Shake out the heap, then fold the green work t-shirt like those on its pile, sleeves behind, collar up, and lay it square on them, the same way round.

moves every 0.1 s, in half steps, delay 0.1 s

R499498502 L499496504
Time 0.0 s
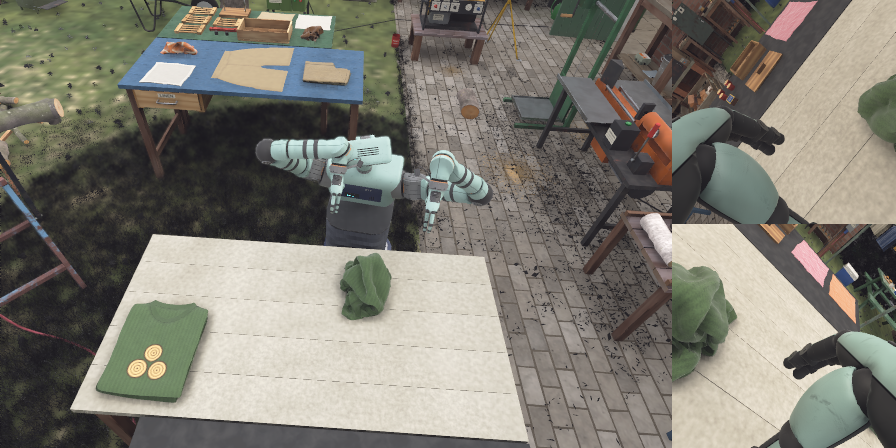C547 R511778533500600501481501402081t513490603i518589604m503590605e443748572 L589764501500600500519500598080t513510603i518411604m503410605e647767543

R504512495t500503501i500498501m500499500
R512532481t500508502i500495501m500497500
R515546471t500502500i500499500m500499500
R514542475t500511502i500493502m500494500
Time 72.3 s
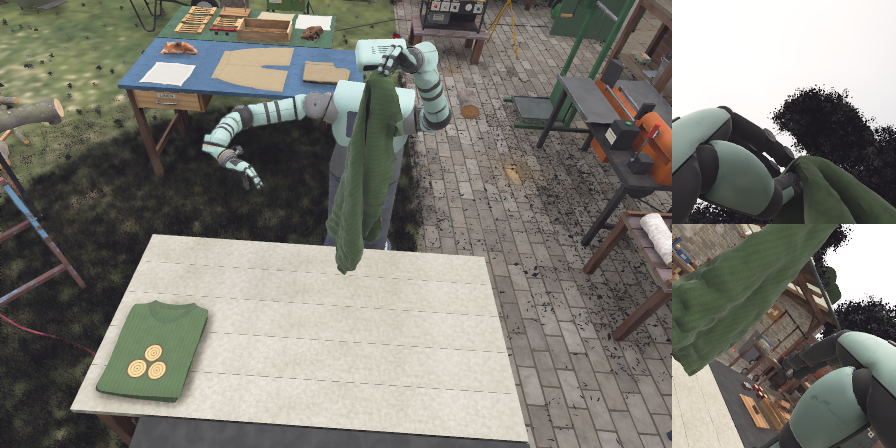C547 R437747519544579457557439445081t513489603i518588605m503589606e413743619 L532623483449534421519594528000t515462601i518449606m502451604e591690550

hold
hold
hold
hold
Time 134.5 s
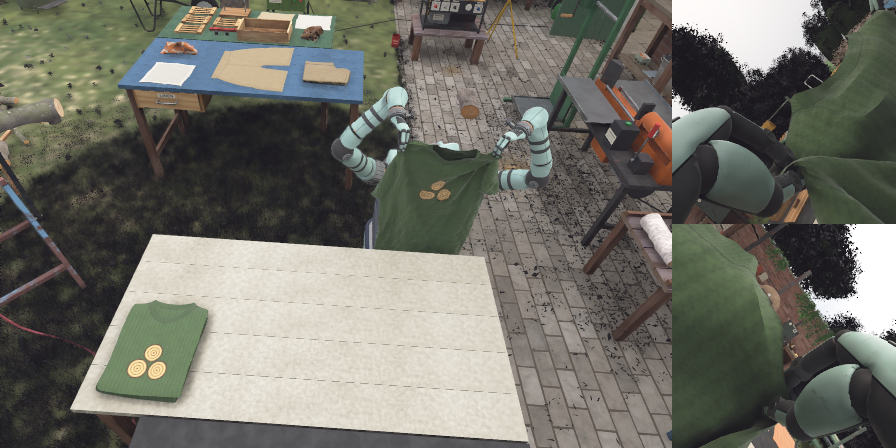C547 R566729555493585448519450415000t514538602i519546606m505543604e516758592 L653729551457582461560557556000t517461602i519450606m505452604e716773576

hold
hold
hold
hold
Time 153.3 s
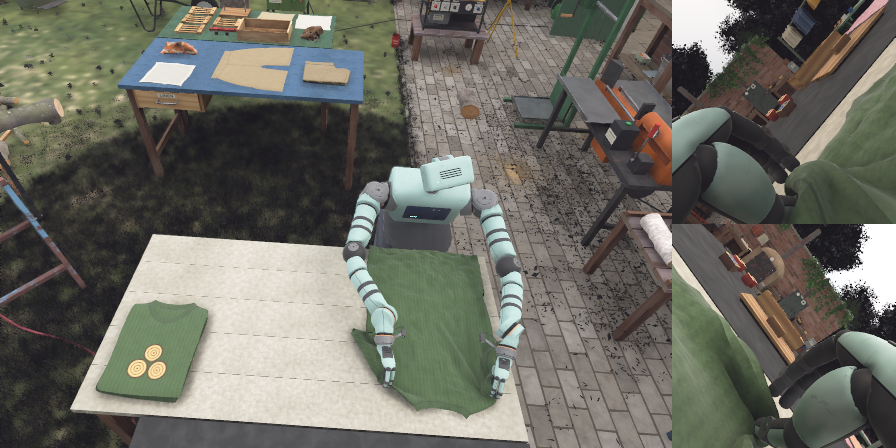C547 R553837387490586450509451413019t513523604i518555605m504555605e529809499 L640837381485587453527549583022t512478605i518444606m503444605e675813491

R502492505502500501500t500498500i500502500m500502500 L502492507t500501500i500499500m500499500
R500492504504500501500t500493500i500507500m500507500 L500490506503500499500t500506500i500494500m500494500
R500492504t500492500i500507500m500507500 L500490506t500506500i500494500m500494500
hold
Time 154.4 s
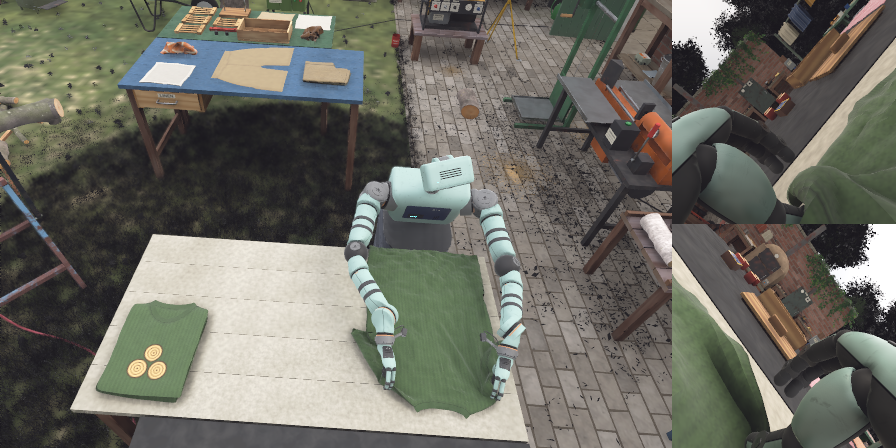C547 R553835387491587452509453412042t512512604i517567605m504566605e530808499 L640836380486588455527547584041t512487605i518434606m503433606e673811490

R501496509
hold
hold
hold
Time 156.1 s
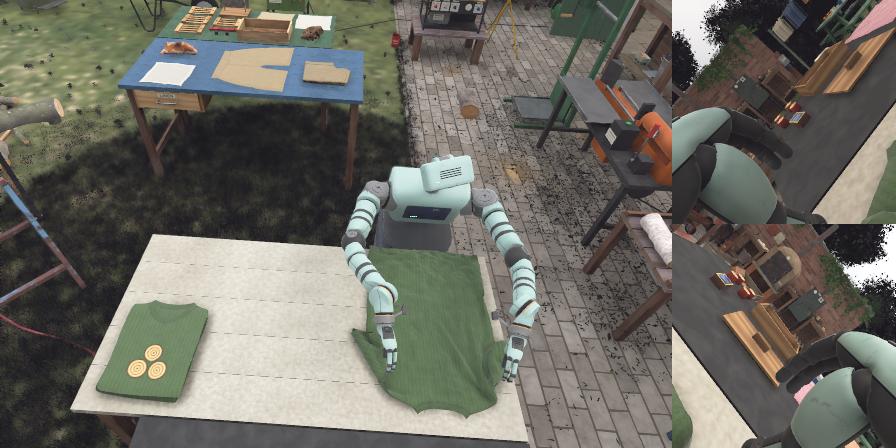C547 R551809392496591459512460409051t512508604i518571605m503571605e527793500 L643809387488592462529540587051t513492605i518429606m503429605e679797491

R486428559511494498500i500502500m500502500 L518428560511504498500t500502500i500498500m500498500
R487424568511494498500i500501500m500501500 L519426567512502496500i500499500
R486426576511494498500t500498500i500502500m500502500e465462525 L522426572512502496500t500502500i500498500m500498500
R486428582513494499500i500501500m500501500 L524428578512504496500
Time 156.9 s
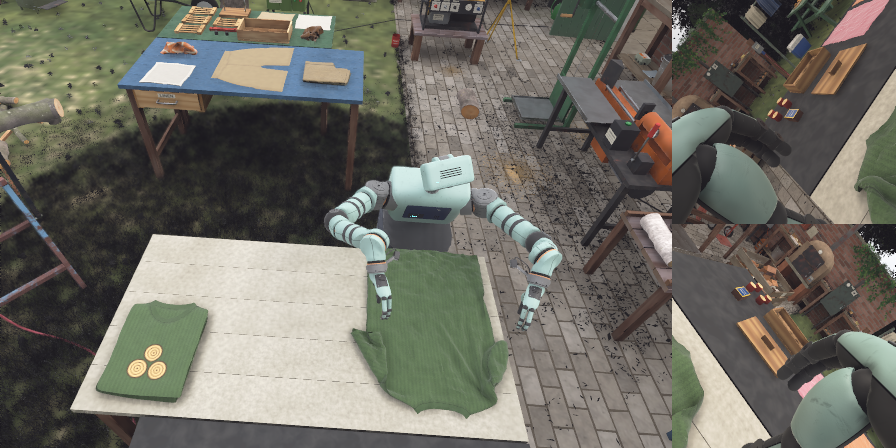C547 R545778423502597476518476405057t512505605i518574605m503574605e510778512 L652779416492597477535524591057t513496605i518426606m503425605e697784498

R488442583513494499500e486464527 L521442581512502496500
R489446579515496499500 L520446578514502497500
R490446577515498501500 L520446576514502497500
R492450578514498503500 L518450577515502495500
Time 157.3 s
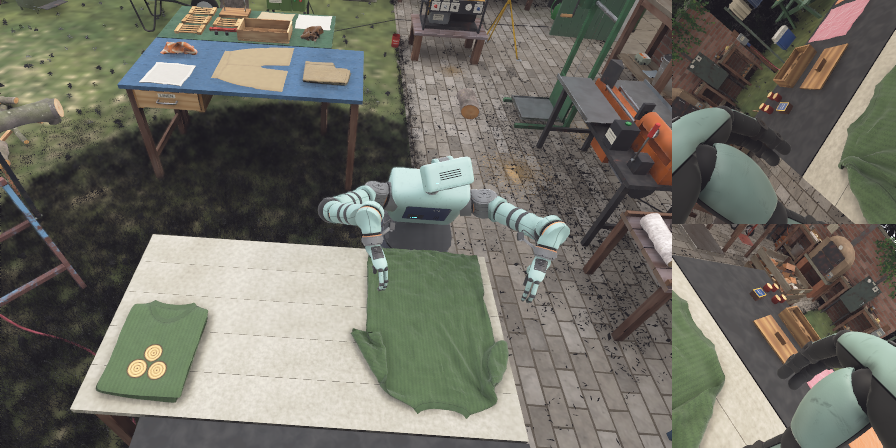C547 R542767441503599485522485404060t512503605i518575605m503576605e504770520 L657767433495599486537515592060t513497605i518424606m503424605e703776504

R492456578514496503500 L516456577513504494500
R493460576514496503500 L517458575512502496500
R494462573514498503500 L516462572512502496500
R495464569512498502500 L514466570512502496500
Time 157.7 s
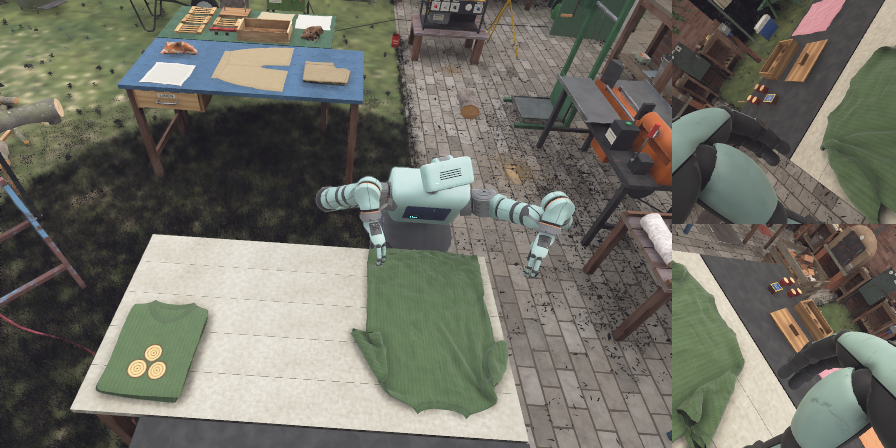C547 R541757458501600495525495403060t512503605i518575605m503576605e502764527 L661757450498600495539505592060t513497605i518424606m503424605e707767510

R497468565510498502500 L514470565510502497500
R496472562510498502500 L513472561510502497500
R496476556510498502500 L511474556510500497500
R498480551508498501500 L509478550508500497500
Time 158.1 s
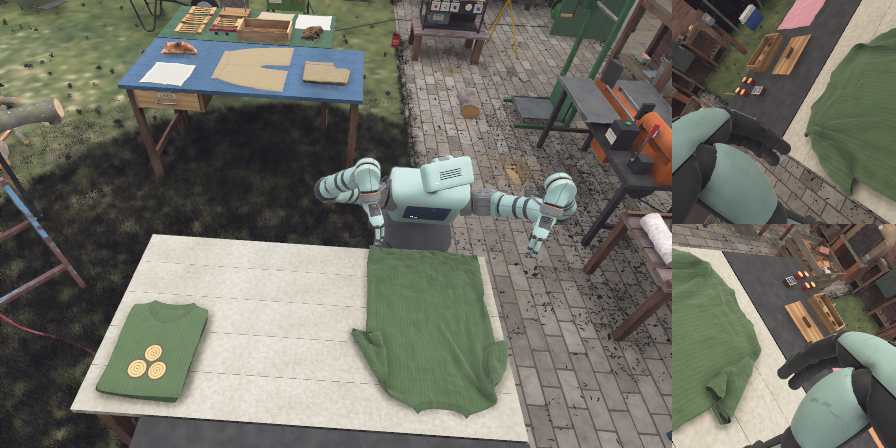C547 R540751471499600502527502404060t512503605i518575605m503576605e501759533 L664752463501600501540499592060t513497605i518424606m503424605e710761517

R496484544506498502500 L507482543505502498500
R497486537506500502500 L507486537505502498500
R499488525 L505490526
R500492511502500501500
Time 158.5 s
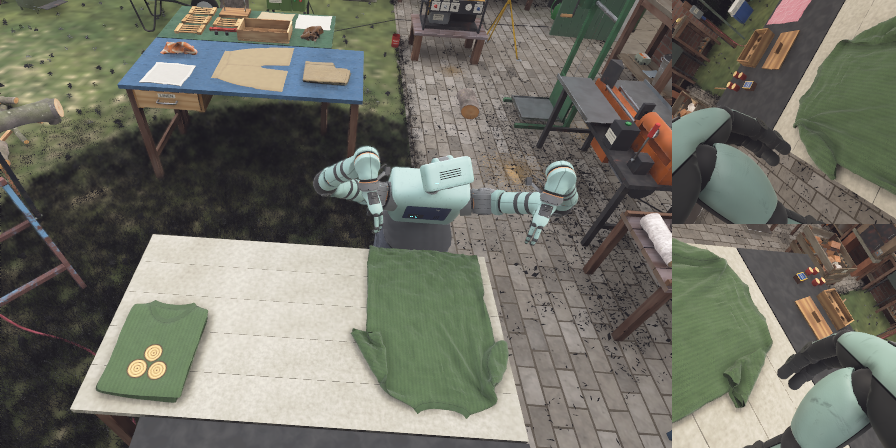C547 R539747482498600507528508404060t512503605i518575605m503576605e500756538 L666748474503600507541492591060t513497605i518424606m503424605e712757522

L501496503502500501500
R501498503
hold
hold
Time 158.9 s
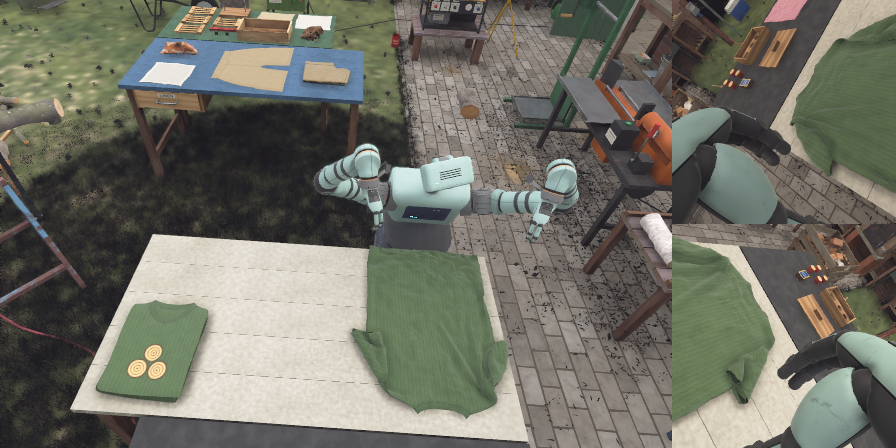C547 R539747483497600508528509404060t512503605i518575605m503576605e500755538 L667747475503600508541491591060t513497605i518424606m503424605e712757523

hold
R499498502
R500498500 L501498498
R500498500 L499498497
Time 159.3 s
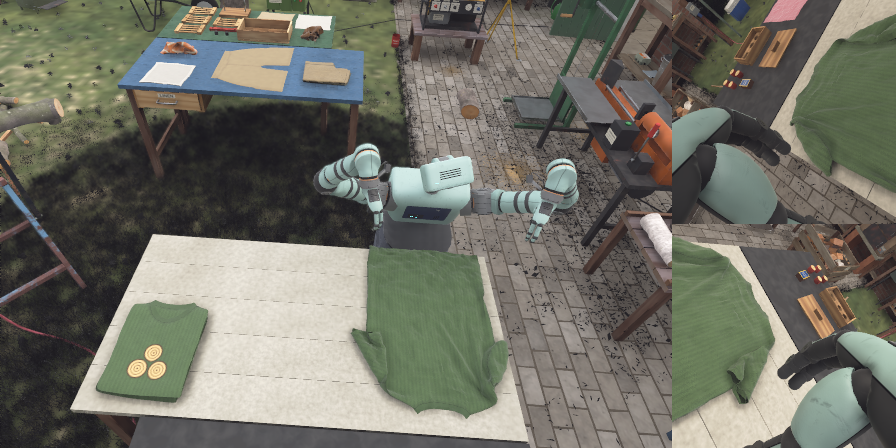C547 R539747484497600508528509404060t512503605i518575605m503576605e500755538 L667747475503600508541491591060t513497605i518424606m503424605e712757523

hold
hold
hold
R501496503 B499503500
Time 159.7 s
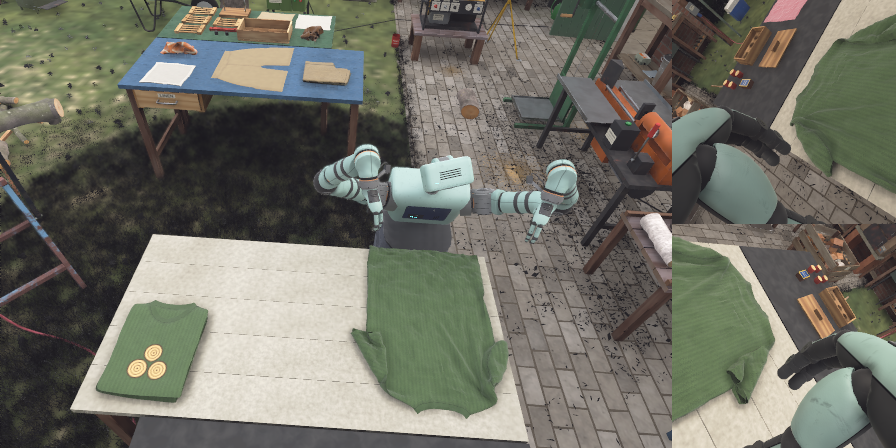C547 R539747483497600508528509404060t512503605i518575605m503576605e500755538 L666747475503600508541491591060t513497605i518424606m503424605e712757523

B496512500
B493524500
B490535501
B486544501
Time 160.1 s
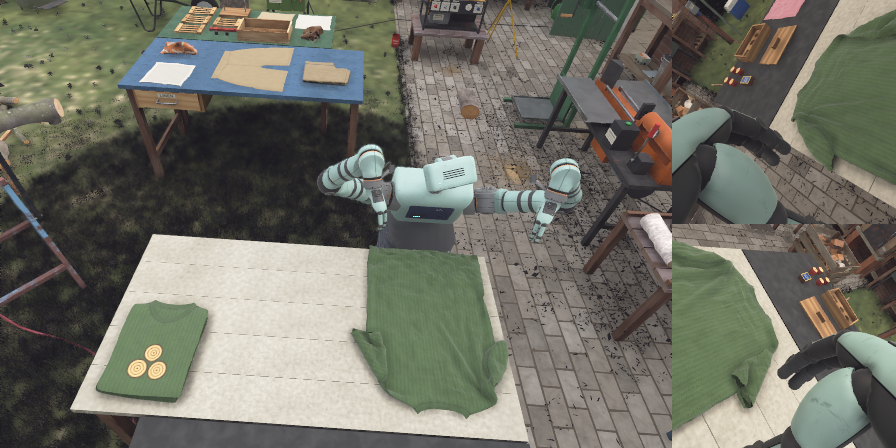C547 R544747485498600508528509404060t512503605i518575605m503576605e505755540 L672747476504600508540491591060t513497605i518424606m503424605e717757524

B484551501
B482557501
B481560502
B481560502
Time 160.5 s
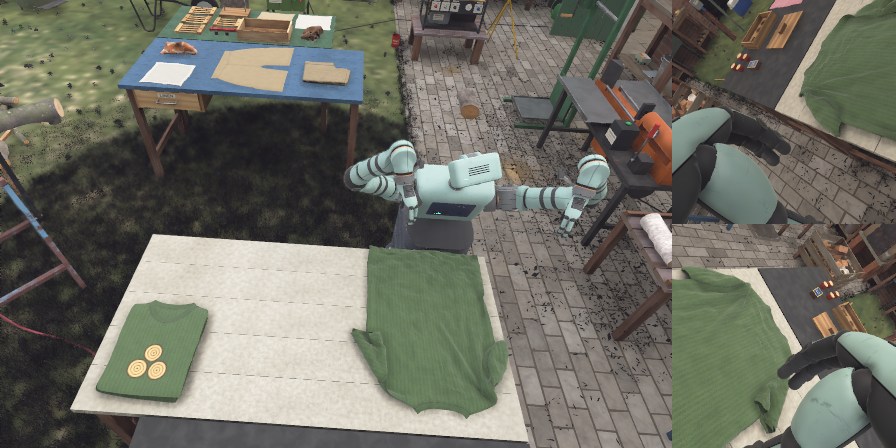C547 R570747491497600508528509404060t512503605i518575605m503576605e528755545 L698747483503600508540491591060t513497605i518424606m503424605e740757530

B482558501
B483555501
B485549501
B488540501
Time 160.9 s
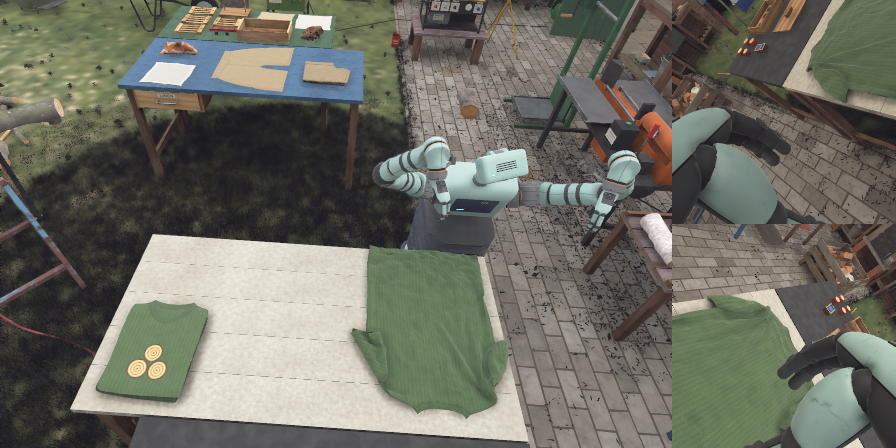C547 R597747497497600508529509405060t512503605i518575605m503576605e554755551 L725747490503600508540491591060t513497605i518424606m503424605e766757537

B491530501
B494519501
L491496501
B500503496
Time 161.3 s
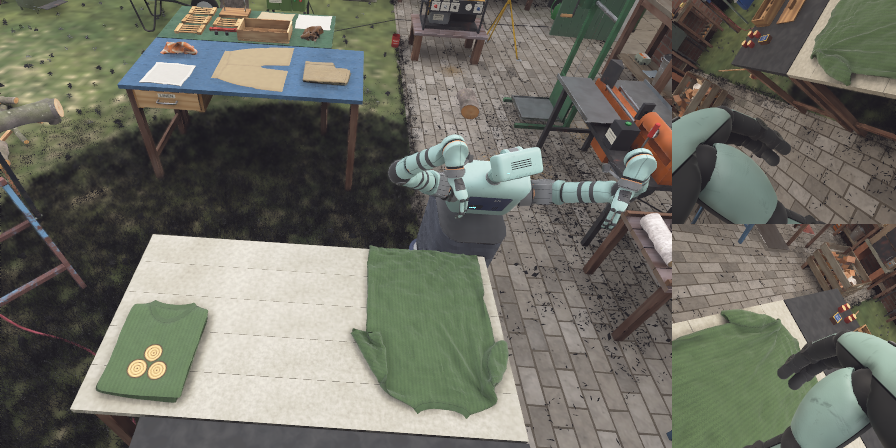C547 R609747500497600508529509405060t512503605i518575605m503576605e568755554 L737747493503600508540491591060t513497605i518424606m503424605e780757541

B500506490
B500511483
B500515477
B501520471
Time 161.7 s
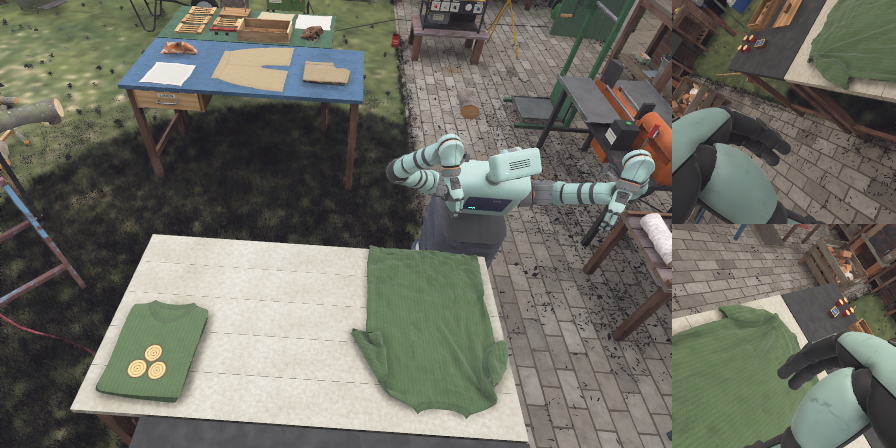C547 R606747502498600508525509404060t512503605i518575605m503576605e570755558 L734747490503600508543491590060t513497605i518424606m503424605e781757538

B501524465
B501528458
B501532452
B502536447
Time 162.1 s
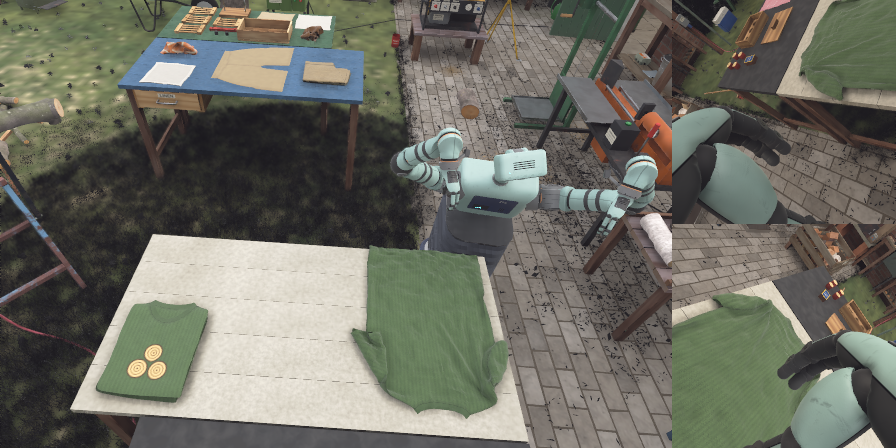C547 R605747510499600509514509401060t512503605i518575605m503576605e573755568 L730747484504600508553491584060t513497605i518424606m503424605e782757527

B502539442
B502543437
B503546433
B503548429
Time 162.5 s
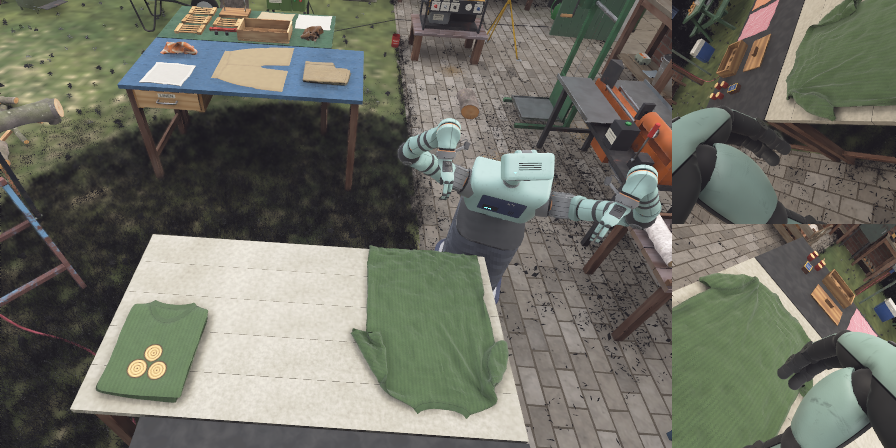C547 R603747522500600509498509400060t512503605i518575605m503576605e583755586 L723747476505600507566491575060t513497605i518424606m503424605e781757508

B503550426
B504552423
B504553421
B504554419
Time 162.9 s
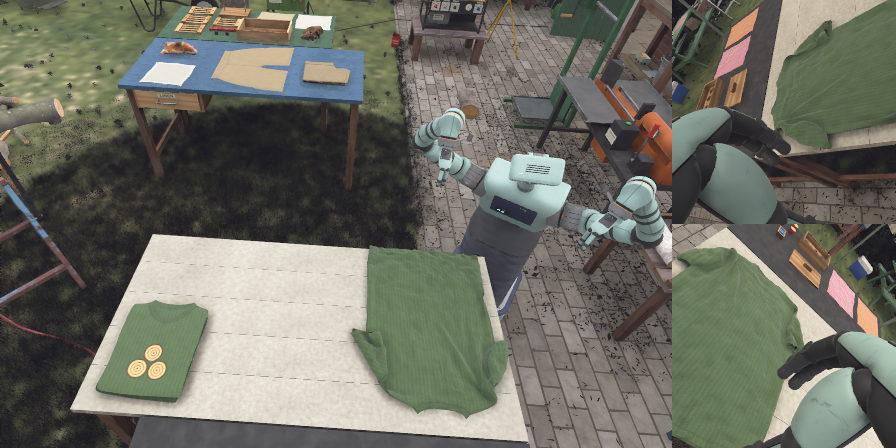C547 R605747540502600508473509404060t512503605i518575605m503576605e599755605 L709747465507600505583491555060t513497605i518424606m503424605e774757484

B504555418
B504556417
B504556417
B505556417
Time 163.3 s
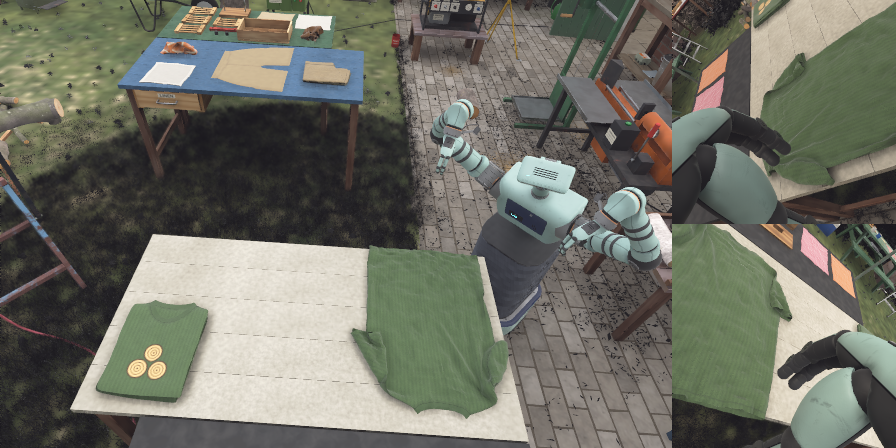C547 R611747557504600508449509414060t512503605i518575605m503576605e621755622 L692747458508600503594491533060t513497605i518424606m503424605e760757461

B504555419
B504554420
B504552422
B504551424
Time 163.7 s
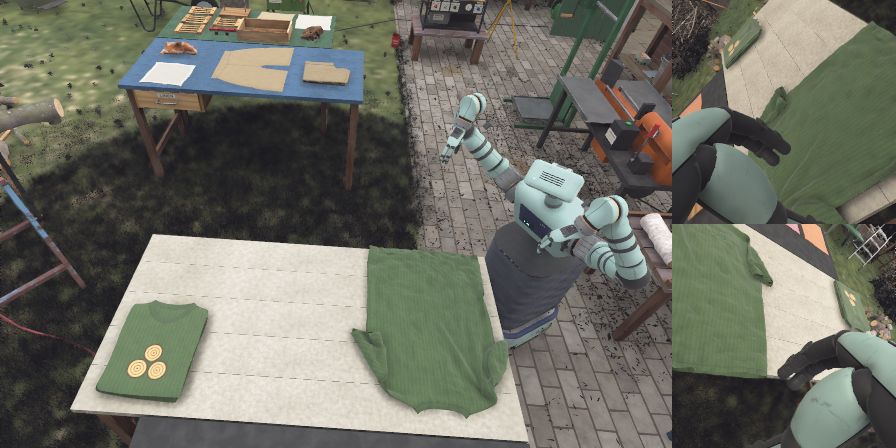C547 R621747572506600506430509430060t512503605i518575605m503576605e647755632 L675747456509600501599491508060t513497605i518424606m503424605e741757441

B503549428
B503546432
B503543436
B502541440
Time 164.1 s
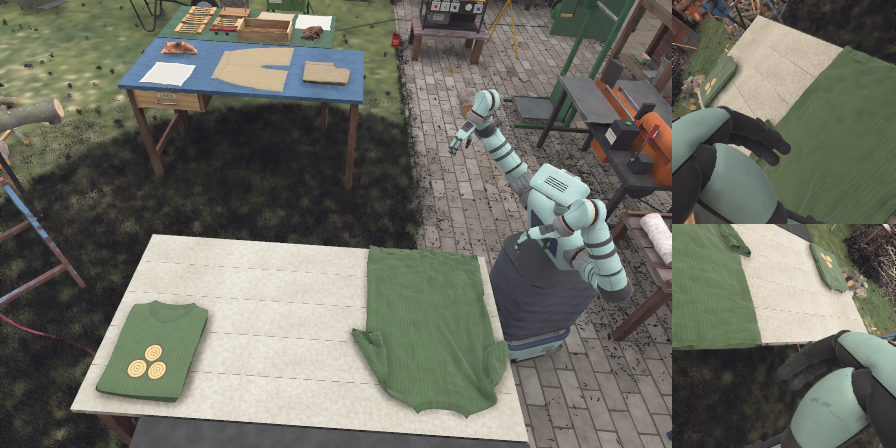C547 R632747583507600505416509447060t512503605i518575605m503576605e671755635 L660747457509600500599491486060t513497605i518424606m503424605e720757429

B501537445
B501533450
B502530456
B501526462
